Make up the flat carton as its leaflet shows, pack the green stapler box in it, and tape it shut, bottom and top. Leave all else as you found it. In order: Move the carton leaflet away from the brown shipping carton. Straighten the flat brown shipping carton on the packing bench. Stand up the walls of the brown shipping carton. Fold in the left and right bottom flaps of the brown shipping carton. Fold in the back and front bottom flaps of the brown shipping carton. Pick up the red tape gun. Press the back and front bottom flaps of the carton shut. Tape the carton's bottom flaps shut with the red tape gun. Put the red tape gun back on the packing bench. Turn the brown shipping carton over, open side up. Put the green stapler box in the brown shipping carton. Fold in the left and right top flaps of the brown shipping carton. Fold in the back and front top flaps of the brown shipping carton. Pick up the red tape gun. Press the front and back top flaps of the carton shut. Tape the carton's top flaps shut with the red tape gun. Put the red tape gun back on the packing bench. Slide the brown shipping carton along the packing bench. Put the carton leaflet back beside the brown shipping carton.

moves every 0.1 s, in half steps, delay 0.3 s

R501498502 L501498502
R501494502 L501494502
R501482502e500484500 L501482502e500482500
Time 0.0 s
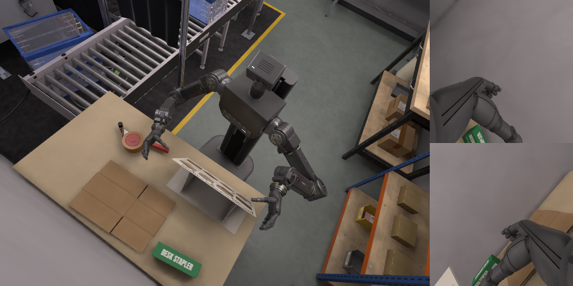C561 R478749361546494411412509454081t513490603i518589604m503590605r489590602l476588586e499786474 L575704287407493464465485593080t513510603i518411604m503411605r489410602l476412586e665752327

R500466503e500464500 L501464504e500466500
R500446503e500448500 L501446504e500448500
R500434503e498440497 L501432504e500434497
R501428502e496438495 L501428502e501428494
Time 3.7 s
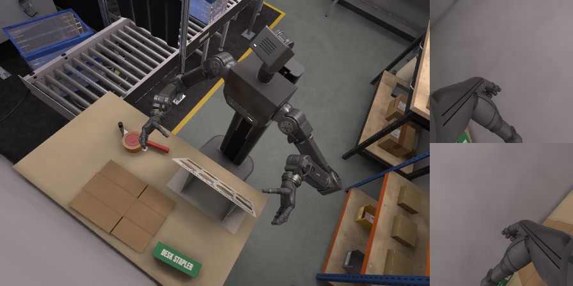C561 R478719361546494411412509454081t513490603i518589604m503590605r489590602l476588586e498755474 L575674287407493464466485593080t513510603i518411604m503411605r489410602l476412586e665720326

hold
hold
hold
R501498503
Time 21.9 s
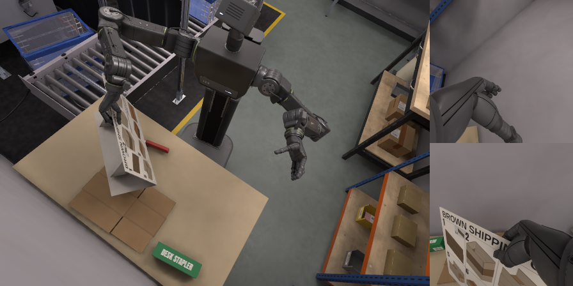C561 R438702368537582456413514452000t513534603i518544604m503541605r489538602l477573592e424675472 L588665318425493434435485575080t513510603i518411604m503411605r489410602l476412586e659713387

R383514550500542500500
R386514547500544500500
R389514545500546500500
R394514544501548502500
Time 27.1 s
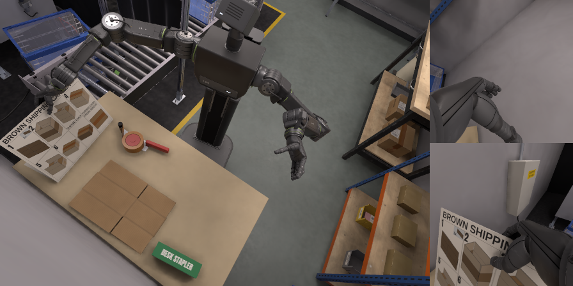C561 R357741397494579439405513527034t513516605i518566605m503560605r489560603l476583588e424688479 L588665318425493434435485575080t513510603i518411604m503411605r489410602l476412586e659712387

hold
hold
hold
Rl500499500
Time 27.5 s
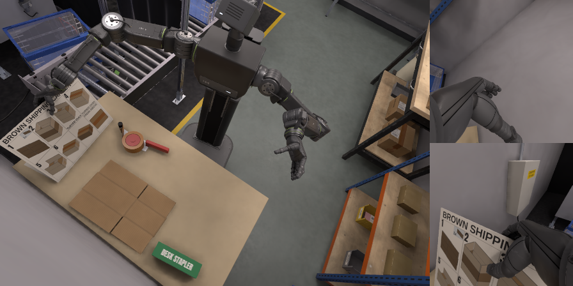C561 R357741397494579439405513527049t513509604i518570605m503569605r489570602l476588586e424688479 L588665318425493434435485575080t513510603i518411604m503411605r489410602l476412586e659712387

Rl500498501
Rl500498501
Rl500498502
Rl500497502
Rl500496502
Rl500496502
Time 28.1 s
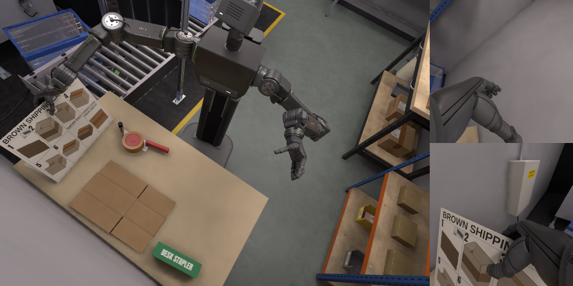C561 R357741397494579439405513527049t513508604i518570605m503569605r490571602l476586587e424688479 L588665318425493434435485575080t513510603i518411604m503411605r489410602l476412586e659712387

R506498501l500497501
Rl501497501
Rl501497501
Rl500497501
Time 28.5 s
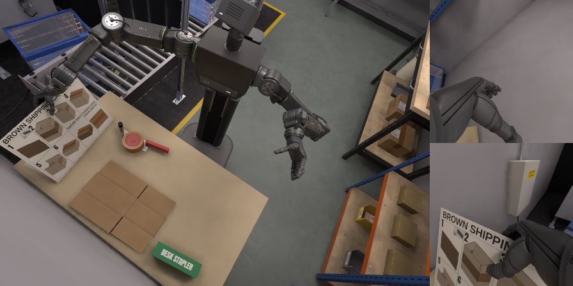C561 R357741397494579439405513527049t513508604i518570605m503569605r490571602l476581589e424688479 L588665318425493434435485575080t513510603i518411604m503411605r489410602l476412586e659712387

Rl500496502
Rl500496502
Rl500495501
Rl500498500 E508498
E526493
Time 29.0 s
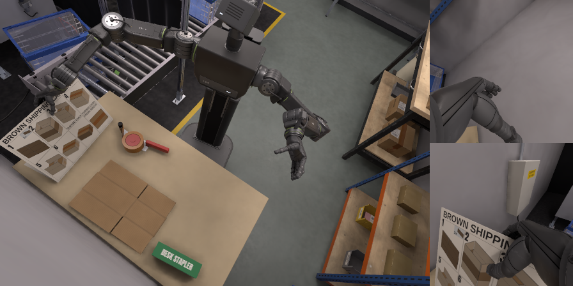C561 R357741397494579439405513527049t513508604i518570605m503569605r490571602l477577591e424688479 L588665318425493434435485575080t513510603i518411604m503411605r489410602l476412586e659712387

Rl500499500 E546489
E551488
E537491
hold
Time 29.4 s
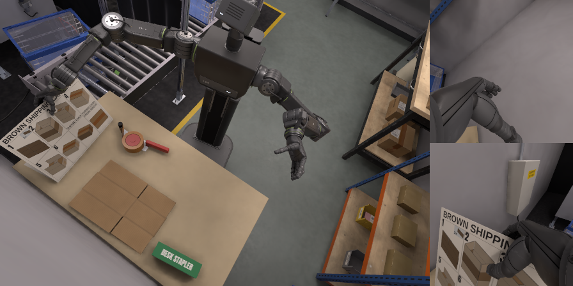C561 R357741397494579439405513527049t513508604i518570605m503569605r490571602l477574591e424688479 L588665318425493434435485575080t513510603i518411604m503411605r489410602l476412586e659712387

hold
hold
hold
hold
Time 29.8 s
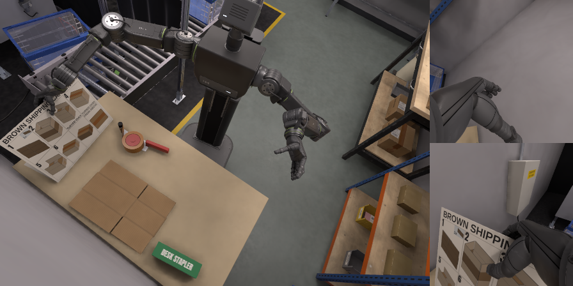C561 R357741397494579439405513527049t513508604i518570605m503569605r490571602l477572592e424688479 L588665318425493434435485575080t513510603i518411604m503411605r489410602l476412586e659712387

hold
R503486501
R503472501
R501448502
R502428499t500497500i500503500m500503500r500503500l500503500 L501500502
R504412489501496502500t500492500i500508500m500509500r500508500l500507498e502480499 L490508498500504496500
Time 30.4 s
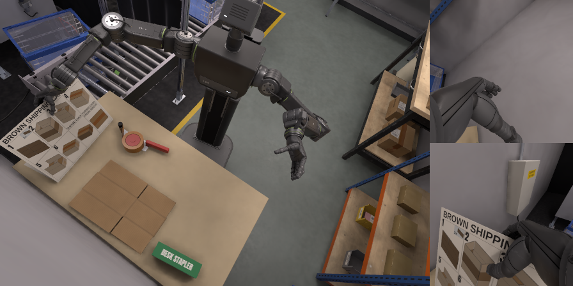C561 R357741397494579439405513527049t513508604i518570605m503569605r490571602l477572592e424687480 L588665318425493434435485575080t513510603i518411604m503411605r489410602l476412586e659712387

R508410477503488503500t500487500i500513500m500514500r500512500l500511496e502474488 L474520490498510490500
R511418456507476506500t500484499i500513500m500517500r500516500l501509496e496472471 L447538479498518481500
R517432434510466509500i500509500r500512500 L422556471497526473500
R521450417514456511500i500506499l499507497 L402572464494532466500
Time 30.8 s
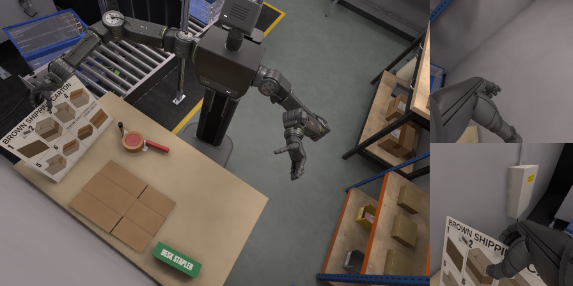C561 R358730396494579439404513526059t513504605i518575605m503575605r490576602l477577591e424685480 L587665318425494435436486575080t513510603i518411604m503411605r489410602l476412586e659712387

R524466405515448513500l499505497 L390584463491534460500
R528486403515444513500t500499500 L383592468491534458500
R532502403513442514500 L380596474490534456500
R534522409511440515500 L378600481488532457500
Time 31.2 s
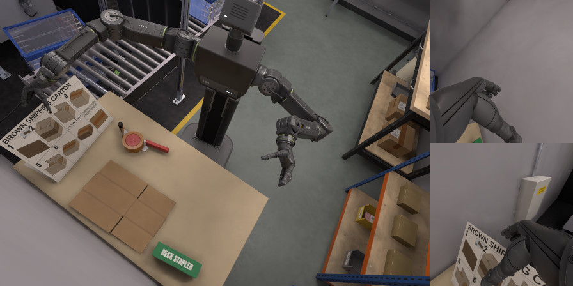C561 R360720386502582443401508508081t513490603i518587605m503589605r490590602l477585587e424681472 L574675313416504445445497584080t513510603i518411604m503410605r489410602l476412586e657710383

R535536415509438516500 L379602487486530458500
R537554425506436519500 L378604494484528459500
R537566436504436520500 L378606501482526460500
R539580448501434522500 L380608504482524460500e419546470
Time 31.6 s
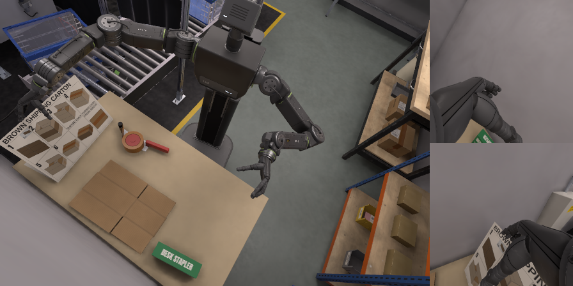C561 R365721370513587452403501476081t513489603i518589604m503589605r490590602l477586587e424681460 L555691309411522460462512592080t513510603i518411604m503410605r489410602l476412586e646718375

R540586461499434522500 L381608508483522461500e416542473
R541592478495436524500 L381608512481520462500e413540475
R543592492494438527500 L382608514481518462500e408538479
R542590512491440530500 L379606513481516462500e402536481
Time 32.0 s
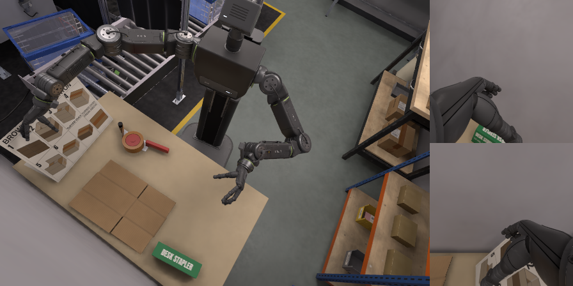C561 R372732360519590461418492443081t513489603i518589604m503589605r490590602l477586587e425688452 L536708308413538470479527594080t513510603i518411604m503410605r489410602l476412586e633726370

R543584529489442531500 L379606513481516462500e397530484
R544576546489444531500 L377604512482516464500e391524486
R543566560490446533500 L376604510482518464500
R545554574491448534500 L374600507482518464500
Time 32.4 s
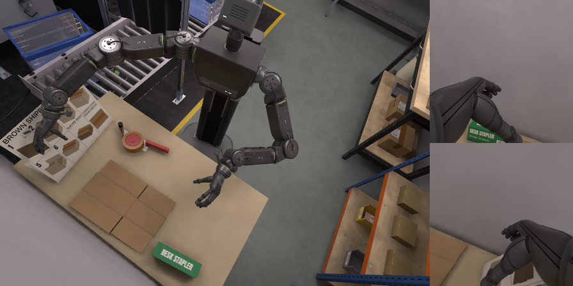C561 R378746358519592465445480419081t513489603i518589604m503589605r490590602l477586587e425698453 L517726309419553473495539592080t513510603i518411604m503410605r489410602l476412586e619731367

R545542587491452534500 L374598502484518463500
R544528596493456534500 L377592499485518465500
R542516597495460533500 L385584496486518469500
R537506584497468528500 L407568497489516474500
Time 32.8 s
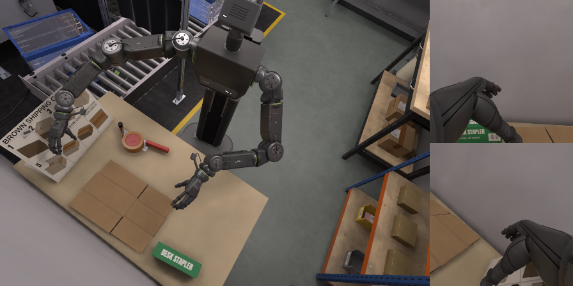C561 R384757368512593464475468409081t513489603i518589604m503589605r490590602l477586587e425705464 L497743310429565475512547588080t513510603i518411604m503410605r489410602l476412586e601734365

R529500566498476520500 L431548497492512482500
R520496541 L460526498e447484499
R511496521500492504500 L482512499498504494500
hold
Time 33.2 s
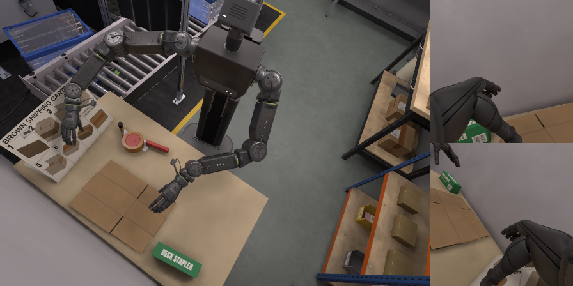C561 R390761382503593463500463407081t513489603i518589604m503589605r490590602l477586587e426703478 L480757309438575477529549582080t513510603i518411604m503410605r489410602l476412586e583732365

L501500502499500498500
L501498502
hold
B500501505
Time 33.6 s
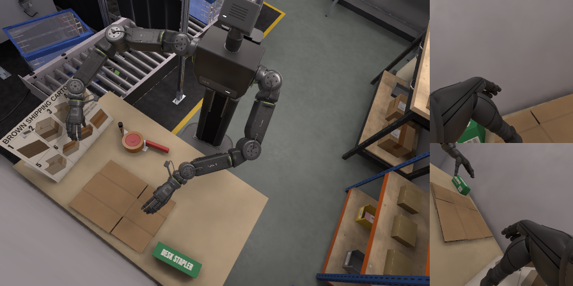C561 R391761385502593463505462407081t513489603i518589604m503589605r490590602l477586587e426702480 L476759309440577477532549581080t513510603i518411604m503410605r489410602l476412586e581731365

B500504519
B500507537
R508496499 B500509550
B500509551
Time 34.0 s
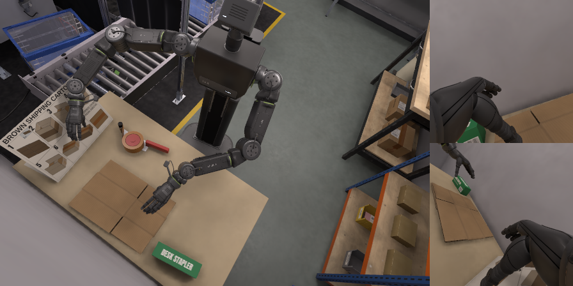C561 R392761384503593463506462408081t513489603i518589604m503589605r490590602l477586587e426702477 L477759308441577476532549581080t513510603i518411604m503410605r489410602l476412586e583731365

B501508542
B501504524
hold
hold
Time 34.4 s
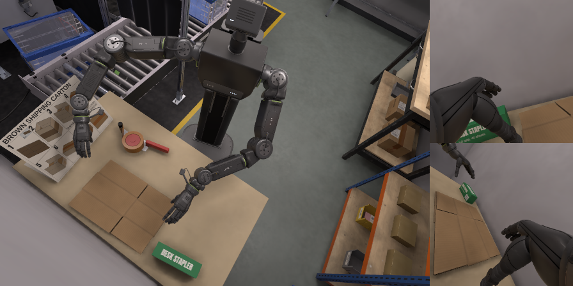C561 R409760360508593464519463409081t513489603i518589604m503589605r490590602l477586587e429702458 L504760297444577468520549585080t513510603i518411604m503410605r489410602l476412586e600731368

hold
hold
hold
hold
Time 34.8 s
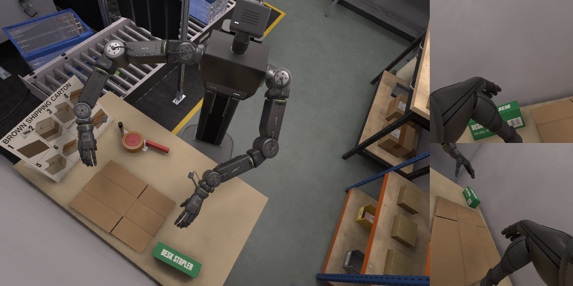C561 R411761356509593464521462410081t513489603i518589604m503589605r490590602l477586587e429702456 L507759296445577467518549585080t513510603i518411604m503410605r489410602l476412586e601731369

hold
hold
hold
hold
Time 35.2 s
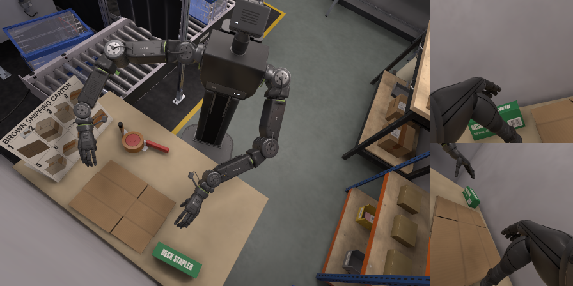C561 R411760356509593464522463410081t513489603i518589604m503589605r490590602l477586587e429702456 L508759296445577467518549585080t513510603i518411604m503410605r489410602l476412586e601731369

hold
R502502501 L502504501
R502516501e501522496 L502518501e496518501
R502536501e501540496 L502536501e496536501
R502554501e501556496 L502554501e496552501
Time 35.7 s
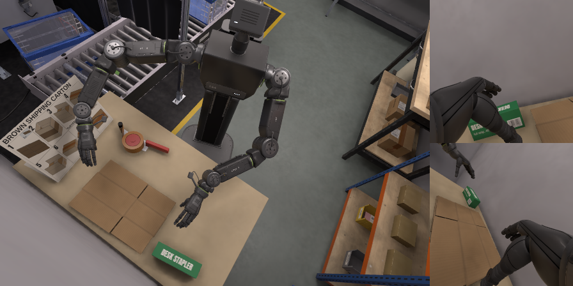C561 R411760356509593464522463410081t513489603i518589604m503589605r490590602l477586587e429702456 L508759296445577467518549585080t513510603i518411604m503410605r489410602l476412586e601731369

R502562501e501564496 L502562501e494560501
R502562501e501564496 L502562501e494560501
R502552501e500560498 L502552501e498556499
R502534501e500546500 L503534503e499542496
